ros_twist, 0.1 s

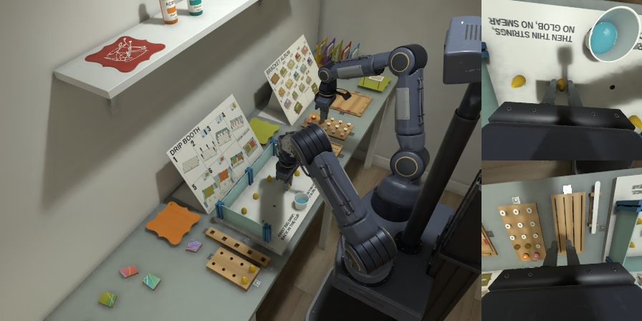R 447 -371 132, 0 1 -100, 0 100 1, 16. L 445 -44 15, -1 -1 -100, 0 100 -1, 20. Base. Camera 12 834 1097, 43 -58 -69, -83 -55 -6

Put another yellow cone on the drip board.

right_twist: {linear: {x: 0.000, y: 0.000, z: 0.000}, angular: {x: 0.00, y: 0.00, z: 0.00}}
right_gripper: {position: 0.016}
left_twist: {linear: {x: 0.000, y: 0.000, z: 0.000}, angular: {x: 0.00, y: 0.00, z: 0.00}}
left_gripper: {position: 0.034}
cmd_vel: {linear: {x: 0.000, y: 0.000}, angular: {z: 0.00}}
